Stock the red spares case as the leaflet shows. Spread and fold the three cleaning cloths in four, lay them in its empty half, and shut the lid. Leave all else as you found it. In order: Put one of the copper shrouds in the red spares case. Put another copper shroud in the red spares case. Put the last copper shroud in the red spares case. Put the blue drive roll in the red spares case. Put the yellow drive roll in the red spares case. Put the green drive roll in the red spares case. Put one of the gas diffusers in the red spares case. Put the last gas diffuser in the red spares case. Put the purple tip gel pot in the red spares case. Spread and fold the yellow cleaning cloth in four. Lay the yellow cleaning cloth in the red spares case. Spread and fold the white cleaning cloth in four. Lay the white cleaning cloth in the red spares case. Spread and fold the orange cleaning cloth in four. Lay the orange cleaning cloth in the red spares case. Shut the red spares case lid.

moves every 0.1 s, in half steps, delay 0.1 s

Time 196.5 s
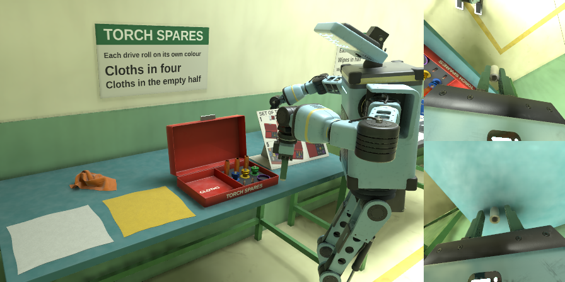C519 R608664770500600500406500466045e663572730 L569623519500600500475500403018e608565453

hold
R500500500500500500494
R500500500500500500494
hold
R500500500500500500494
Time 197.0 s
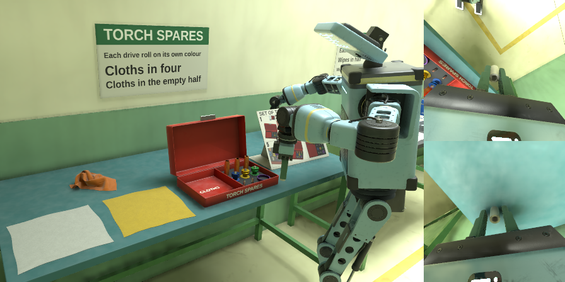C519 R608664770500600500406500466033e663572730 L569623519500600500475500403018e608565453

hold
R500500500500500500494
hold
R500500500500500500494
hold
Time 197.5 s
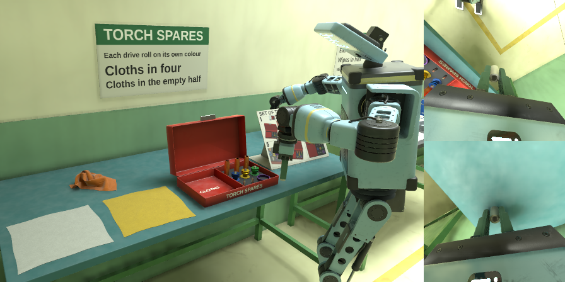C519 R608664770500600500406500466021e663572730 L569623519500600500475500403018e608565453

R500500500500500500494
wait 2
L486504529500498500500
L471510559500496500500
L464512573500494500500
L464512573
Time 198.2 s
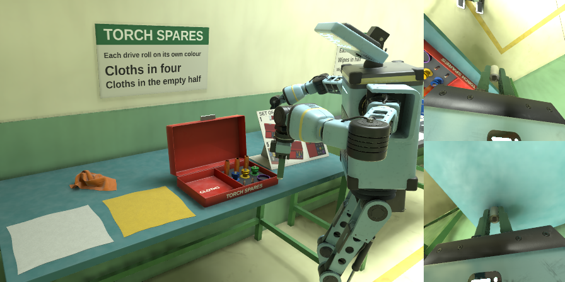C519 R608664770500600500406500466018e663572730 L567624525500600500476500403018e601565457

L468512571500494502500
L468512569500494502500
L466510569502494500500
R500500500 L466512569502496500500
L470516569500496502500e453504560
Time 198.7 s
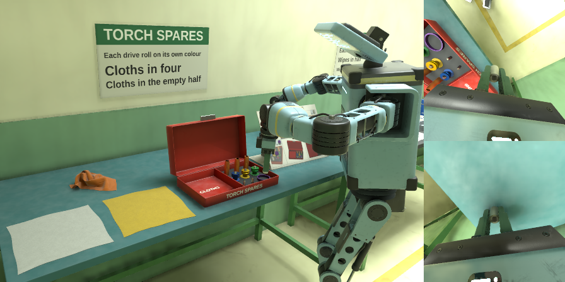C519 R608664770500600500406500466018e663572730 L558627542500600500481500402018e584568472

L473520566500494502500e459504560
L475522564500494500500
L475522564502494500500
L475526564502494500500
L475524564500494500500
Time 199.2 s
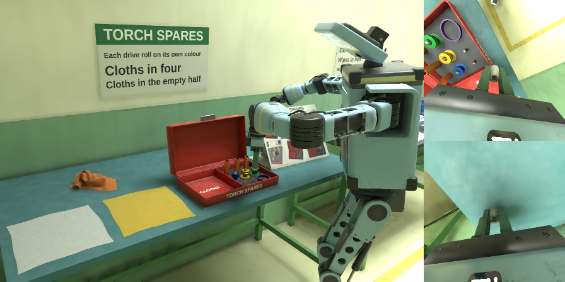C519 R608664770500600500406500466018e663572730 L550632562500600500487500401018e573571489

L475522564500494500500
L477520560500496502500
L487514537
hold
L498500498502498500500
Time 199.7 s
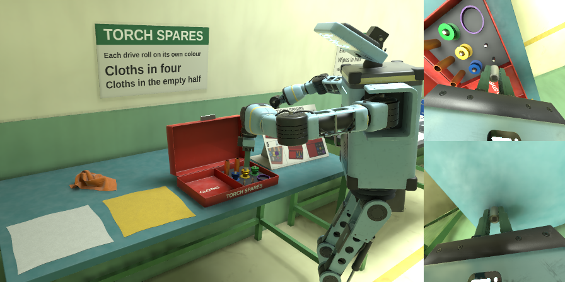C519 R608664770500600500406500466018e663572730 L544638578500600500491500400018e567574505

hold
L500500500500500500500
L500504500
L500522500
L498544500
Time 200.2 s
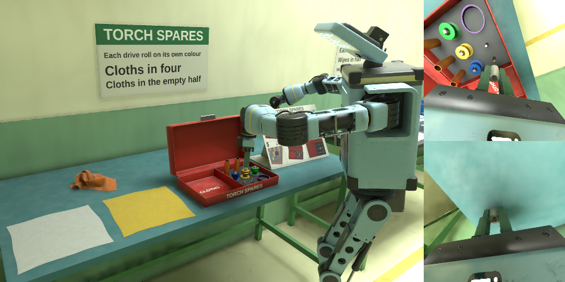C519 R608664770500600500406500466018e663572730 L544638577500600500491500400018e567574505

L498556500
L498552500498500500500
L500532500
hold
hold
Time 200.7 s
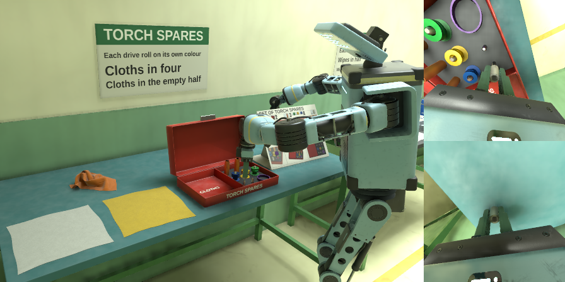C519 R608664770500600500406500466018e663572730 L543650577500600499491499400018e568580507

hold
hold
L500502500
L500506500
L500508500
L500506500
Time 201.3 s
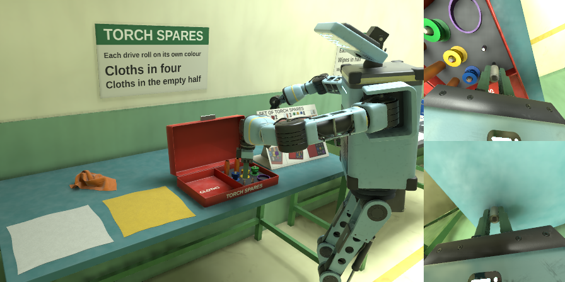C519 R608664770500600500406500466018e663572730 L543651577500600499491499400018e568580506

L500506500
L500508500
L500508500
L500506500
L500506500
